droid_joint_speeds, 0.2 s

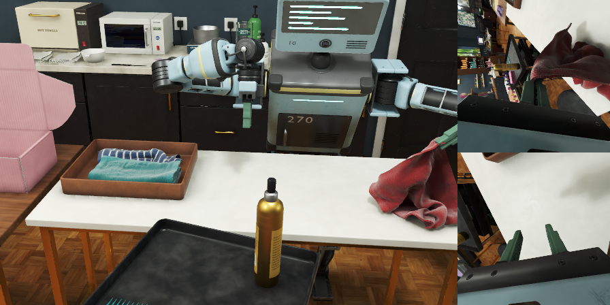R joints 144 52 -74 121 101 -105 -19, 458 -228 992, 27 0 -96, -96 1 -27, 45. L joints 123 57 -62 82 126 -73 40, 617 267 1024, 27 -81 -52, -9 52 -85, 3. Torso joints 264. Base. Camera 1688 -160 1477, -90 -9 -43, -10 99 1

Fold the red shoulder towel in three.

[0.00, 0.00, 0.00, 0.00, 0.00, 0.00, 0.00, 0.59, 0.36, -0.13, -0.01, 0.12, -0.38, -0.02, 0.41, 0.97, 0.000, 0.000, 0.000, 0.00]
